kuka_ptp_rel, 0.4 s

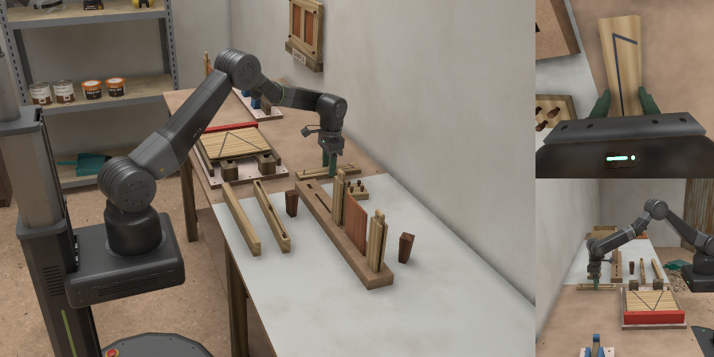R joints -20 64 46 0 69 24, 727 178 24, 0 0 -100, 6 100 0, 49. Torso joints 463. Base. Camera 41 -1206 864, 28 82 -50, 95 -32 -1

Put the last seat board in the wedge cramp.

PTP_REL {A1 0.03, A2 -0.97, A3 -0.29, A4 -0.01, A5 1.25, A6 -0.02}
GRIP(38.9)
